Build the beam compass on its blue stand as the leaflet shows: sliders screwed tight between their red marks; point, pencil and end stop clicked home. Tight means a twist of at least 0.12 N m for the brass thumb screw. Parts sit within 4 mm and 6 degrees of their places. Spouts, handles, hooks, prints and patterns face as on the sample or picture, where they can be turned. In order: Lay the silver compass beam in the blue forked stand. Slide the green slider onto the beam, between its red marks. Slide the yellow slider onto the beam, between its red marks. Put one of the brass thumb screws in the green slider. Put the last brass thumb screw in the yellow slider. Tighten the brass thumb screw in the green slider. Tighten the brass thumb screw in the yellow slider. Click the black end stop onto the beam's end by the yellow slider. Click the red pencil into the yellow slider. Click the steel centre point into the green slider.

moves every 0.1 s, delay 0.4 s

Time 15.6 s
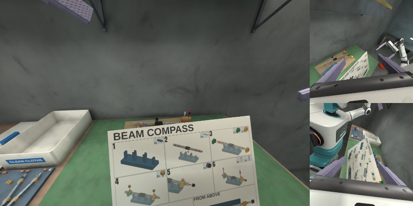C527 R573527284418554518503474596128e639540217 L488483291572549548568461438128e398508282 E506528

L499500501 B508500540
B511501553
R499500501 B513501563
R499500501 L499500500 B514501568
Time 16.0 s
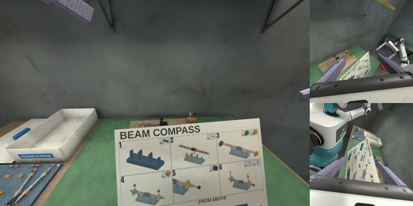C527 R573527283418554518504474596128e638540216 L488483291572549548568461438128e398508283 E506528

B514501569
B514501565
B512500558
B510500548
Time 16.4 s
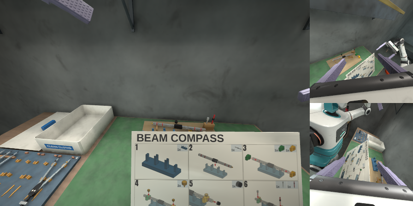C527 R573527283418554518504474596128e639540216 L488483291572549548568461438128e398508282 E506528

B507500535
B504500518
R501500499
L502500499
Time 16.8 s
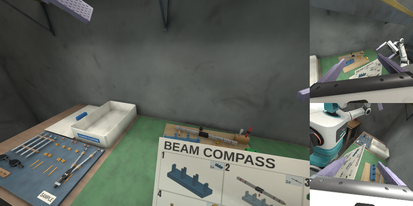C527 R573527283418554518503474596128e639540216 L488483291572549548568461438128e398508282 E506528

R501500499
hold
hold
E491504
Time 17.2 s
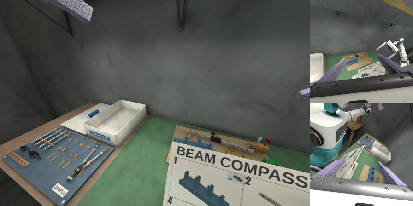C527 R573527283418554518503474596128e639540216 L488483291572549548568461438128e398508282 E506528

E467515
E435530
E409542
E400546
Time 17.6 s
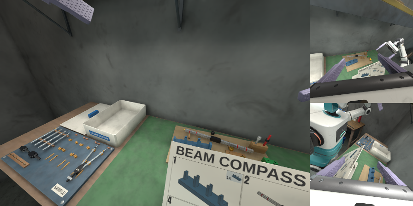C527 R573527283418554518504474596128e639540216 L488483291572549548568461438128e398508282 E506528

E413540
E444526
hold
hold
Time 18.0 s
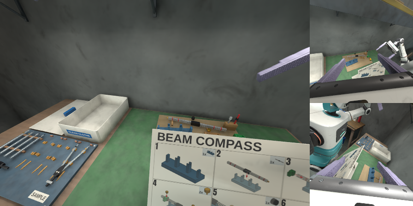C533 R559525298416554499482474595128e638538247 L475481287560549563580461454128e389506259 E493534

hold
hold
hold
hold
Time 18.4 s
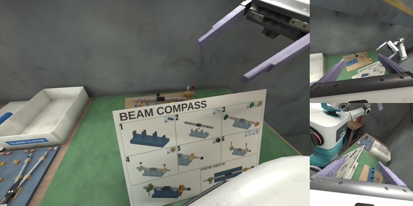C541 R536522313420554475455474585128e626535288 L459478278539549578590461480128e385503226 E476541

R498507506500501498460
R495515513501503496460
R491523521501505494460
R488529526501506492500
R487531528501506491460
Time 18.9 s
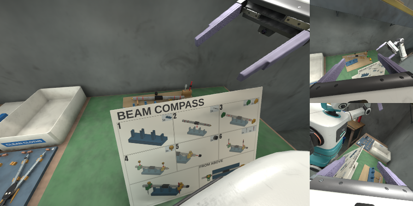C541 R535522314420555474454474585128e626535289 L458478278538549578590461481128e385503225 E475542

R489530528502506491460
R492523522502505493463
R494516514501503496500
R497508507501502498500
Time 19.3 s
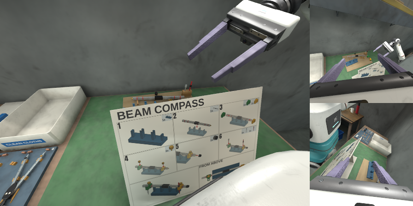C541 R531533324425563480458477588083e623536293 L458478278538549578590461481128e385503225 E475542

hold
hold
R500499500500500500500
R500500500
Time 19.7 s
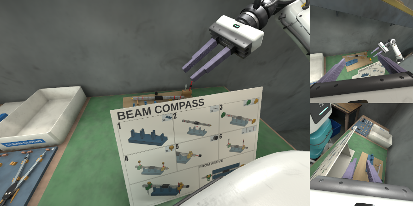C541 R527542332430569485461479590038e619537298 L458478278538549578590461481128e385503224 E475542

hold
Re502494497 Le500500500
hold
Re503492496 Le500500500
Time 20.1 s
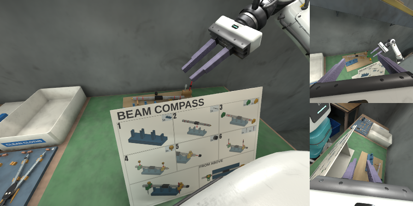C541 R527542332430570486462479590038e619537298 L458478278538549578590461481128e385503224 E475542

hold
Re502493496
hold
Re501495496
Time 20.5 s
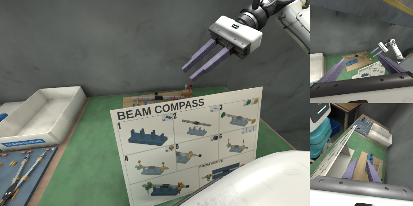C541 R527542332430570486461479590038e620536298 L458478278538549578590461481128e385503225 E475542

Re501493495
hold
Re501493496
hold
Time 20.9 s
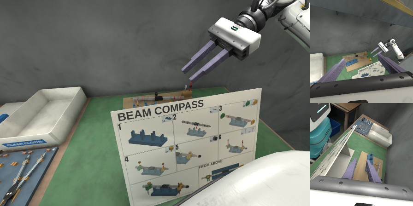C541 R527543332430570486461479590038e621534296 L458479278538549578590461481128e384503224 E475542

Re501495497
hold
Re501492496
hold
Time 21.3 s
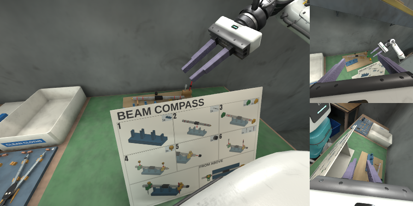C541 R527542332430570486462479590038e622530295 L458478278538549578590461481128e385503224 E475542

Re501492496
hold
Re501492496
Re501489495
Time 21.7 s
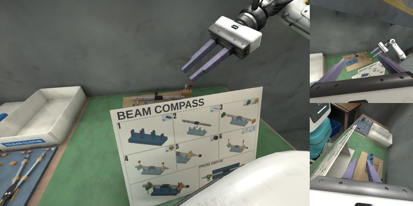C541 R527542332430570486461479590038e622528293 L458478278538549578590461481128e385502224 E475542

hold
hold
hold
hold
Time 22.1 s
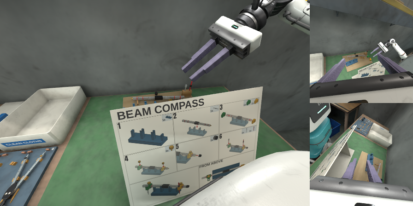C541 R527542332430570486462479590038e622525292 L458478278538549578590461481128e385503224 E475542

hold
R496506509499502497500 L495511501500502501460
R491514519499505493500 L490523503500504503460
R487520526499507490500e483481516 L483535505501505504460
R486522530499508489500e478483521 L480544505501507505500
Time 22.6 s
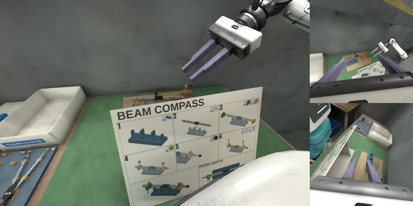C541 R527542332430570486461479590038e623523291 L458478278538549578590461481128e385503224 E475542

R486523531499508488500e474484524 L479548505500508505460
R485523532499508488500e471487525 L479549505500508505464
R485523532499508488500e469491525 L478549505501508506500
R486523531499508488500e467492524 L478549505501508506500
